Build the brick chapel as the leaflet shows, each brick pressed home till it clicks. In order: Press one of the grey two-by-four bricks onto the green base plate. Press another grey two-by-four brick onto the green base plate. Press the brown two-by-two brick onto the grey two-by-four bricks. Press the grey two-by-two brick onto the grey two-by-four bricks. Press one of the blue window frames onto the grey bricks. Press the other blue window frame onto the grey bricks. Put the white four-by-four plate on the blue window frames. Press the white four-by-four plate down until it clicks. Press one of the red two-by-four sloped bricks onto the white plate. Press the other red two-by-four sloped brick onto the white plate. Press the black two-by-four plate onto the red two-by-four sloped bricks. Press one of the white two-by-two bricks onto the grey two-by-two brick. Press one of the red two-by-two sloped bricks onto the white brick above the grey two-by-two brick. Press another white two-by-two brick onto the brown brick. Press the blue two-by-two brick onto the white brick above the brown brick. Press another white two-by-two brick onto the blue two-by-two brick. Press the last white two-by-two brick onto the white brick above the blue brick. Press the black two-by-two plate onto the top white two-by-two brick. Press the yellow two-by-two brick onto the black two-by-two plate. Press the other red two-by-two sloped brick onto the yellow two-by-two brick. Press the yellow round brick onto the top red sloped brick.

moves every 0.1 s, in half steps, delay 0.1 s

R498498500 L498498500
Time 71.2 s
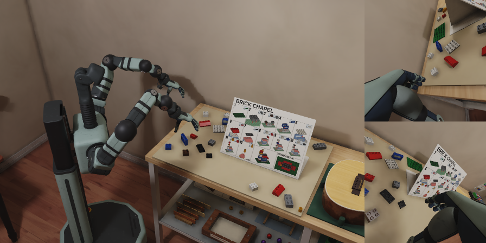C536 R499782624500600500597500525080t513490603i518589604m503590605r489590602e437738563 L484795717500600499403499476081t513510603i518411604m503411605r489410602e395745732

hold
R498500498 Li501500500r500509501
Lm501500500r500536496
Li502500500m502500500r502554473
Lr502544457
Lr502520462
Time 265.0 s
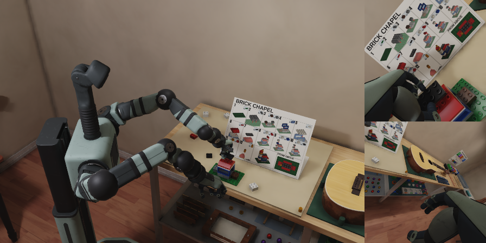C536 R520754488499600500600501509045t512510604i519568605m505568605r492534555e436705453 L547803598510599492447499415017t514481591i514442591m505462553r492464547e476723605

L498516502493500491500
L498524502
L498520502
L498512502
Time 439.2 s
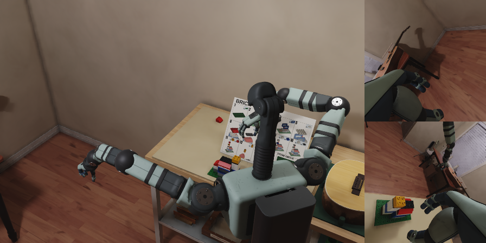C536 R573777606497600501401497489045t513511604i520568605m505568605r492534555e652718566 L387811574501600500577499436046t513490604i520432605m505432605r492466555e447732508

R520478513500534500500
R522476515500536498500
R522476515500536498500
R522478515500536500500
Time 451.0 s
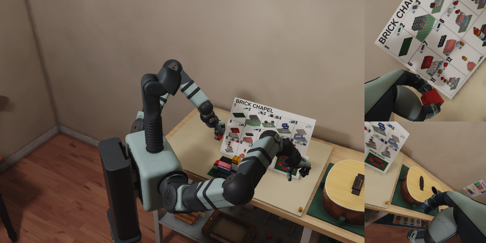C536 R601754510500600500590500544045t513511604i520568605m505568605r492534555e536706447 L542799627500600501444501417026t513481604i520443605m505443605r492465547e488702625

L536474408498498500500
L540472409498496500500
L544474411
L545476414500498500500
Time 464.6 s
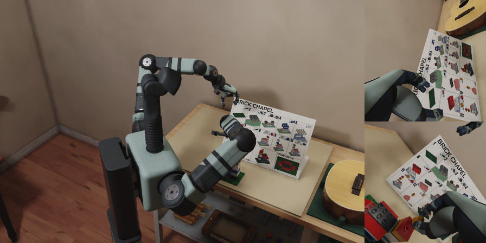C536 R557789595500600500552500585004t513528605i513551605m506538552r492536547e548712511 L552754636500600500404500472045t513489604i520432605m505432605r492466555e459699633

R500504498502498502500
R500506500503498505500
R498508500505498505500
R498508498
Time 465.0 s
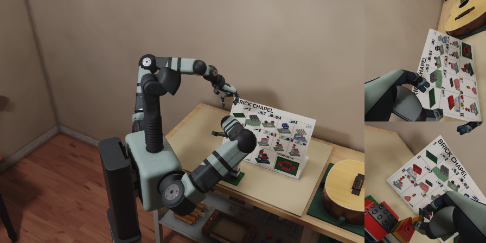C536 R557791596498600502551499586004t513528605i513551605m506538552r492536547e549714510 L552754636500600500404500472045t513489604i520432605m505432605r492466555e459699633

R498506498
R498504498
R498504498
hold
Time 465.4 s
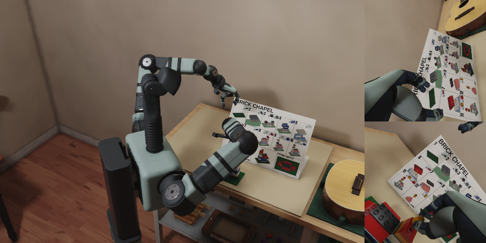C536 R557792596497600503551499586004t513528604i513551605m506538552r492536547e550715510 L552754636500600500404500472045t513489604i520432605m505432605r492466555e459699633

hold
R498500498
R498496498e504506501
R496494497502500500500
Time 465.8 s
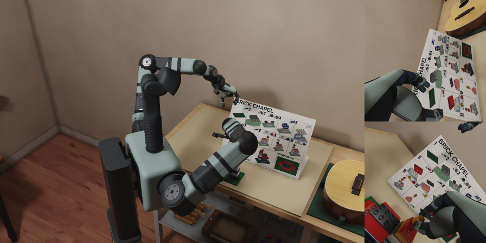C536 R557792596497600503551499586004t513528604i513551605m506538552r492536547e550715510 L552754636500600500404500472045t513489604i520432605m505432605r492466555e459699633

R497496495
R497498493502500498500
R499500496t502513496r500501500
R498504498
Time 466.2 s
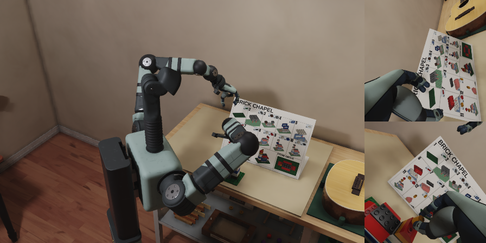C536 R557792596498600504551498586004t513528604i513551605m506538552r492536547e551715509 L552754636500600500404500472045t513489604i520432605m505432605r492466555e459699633

R498506498
hold
hold
R499504496
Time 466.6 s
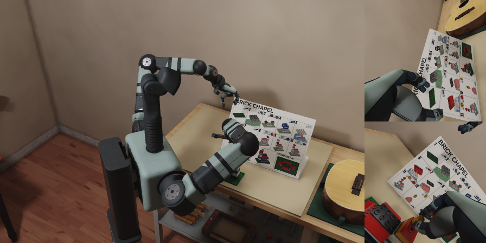C536 R557792596498600504551497586004t513528604i513551605m506538552r492536547e551715509 L552754636500600500404500472045t513489604i520432605m505432605r492466555e459699633

R499506496
R499508496
R499508496
hold
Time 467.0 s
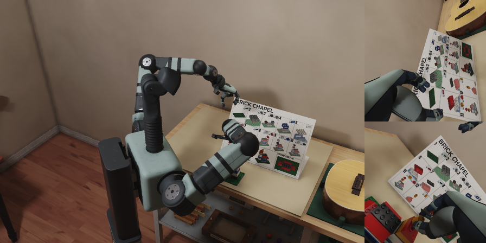C536 R557793596498600505551497586004t513528604i513551605m506538552r492536547e551716509 L552754636500600500404500472045t513489604i520432605m505432605r492466555e459699633

hold
R498500498t501506498i501494498
R498498500t500499500i500499500
R498498500i500501500
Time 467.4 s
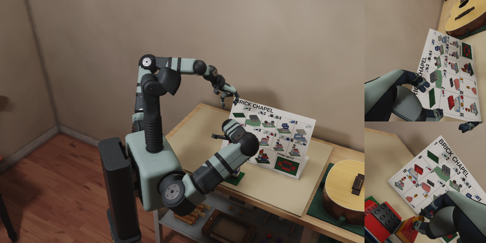C536 R557793596498600504551498586005t513527605i513551606m506538552r492536547e551716509 L552754636500600500404500472045t513489604i520432605m505432605r492466555e459699633

hold
Rt500499500i500501500
R498496498i500501500
R499484496t501495500i500505500m500500501
R495468493t500492500i499507500m500500502r500499504
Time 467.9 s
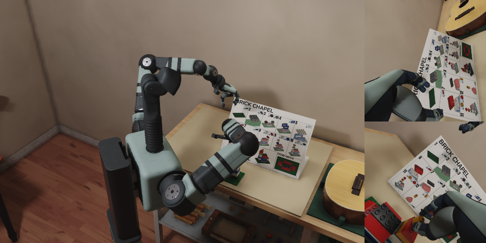C536 R557792596498600504551498586009t513525605i513554606m506538552r492536547e550715509 L552754636500600500404500472045t513489604i520432605m505432605r492466555e459699633

R480454483t500490500i500510500m500499506
R462444472t500489500i500510500m500500506r500499504
R443446459t500489500i500511500m500500505r500499504
R430452453t500489500i500511500m500500504r500499504
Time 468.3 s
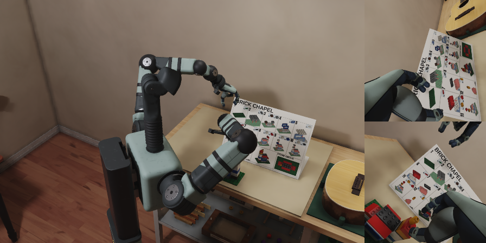C536 R549781590498600504551497586027t513512605i513566606m506538559r492535552e546707503 L552754636500600500404500472045t513489604i520432605m505432605r492466555e459699633

R427454451t500490500i500509500m500499503r500499504e477464466
R428458453e476468468
R443466461500500500500m500499501
R460476472
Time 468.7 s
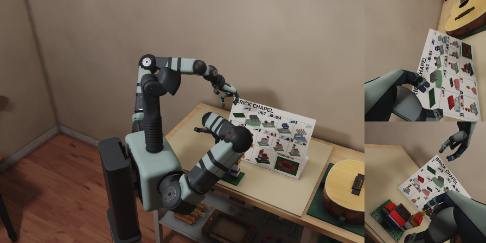C536 R535773581498600505551497586040t513503605i513575606m506537562r492534555e542700497 L552754636500600500404500472045t513489604i520432605m505432605r492466555e459699633

R478486483
hold
hold
hold
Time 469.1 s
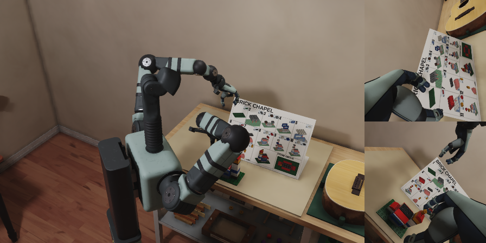C536 R532770579498600504551497586041t513502605i513575606m506536562r492534556e539697495 L552754636500600500404500472045t513489604i520432605m505432605r492466555e459699633

hold
hold
hold
hold
hold
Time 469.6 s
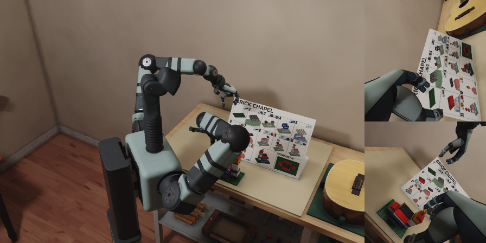C536 R532770579498600504551497586041t513502605i513575606m506536562r492534556e539697495 L552754636500600500404500472045t513489604i520432605m505432605r492466555e459699633

hold
hold
hold
hold
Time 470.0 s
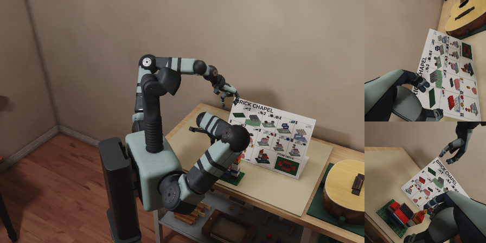C536 R532771579498600504551497586041t513502605i513575606m506536562r492534556e539697495 L552754636500600500404500472045t513489604i520432605m505432605r492466555e459699633

hold
hold
hold
hold
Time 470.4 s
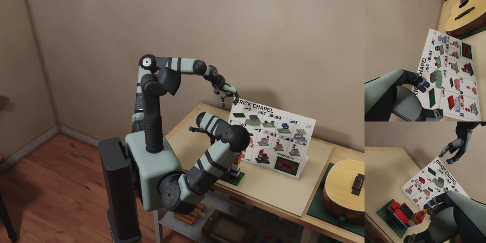C536 R532771579498600504551497586041t513502605i513575606m506536562r492534556e539697495 L552754636500600500404500472045t513489604i520432605m505432605r492466555e459699633

done
